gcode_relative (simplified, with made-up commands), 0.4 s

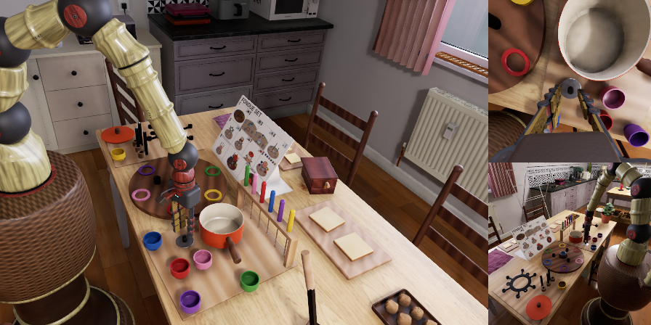R 323 -385 72, 0 1 -100, 0 -100 -1, 36. Base. Camera -230 -1028 927, 65 50 -57, 65 -75 7

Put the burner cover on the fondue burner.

G91 G1 X-1.0 Y-0.9 Z-4.4
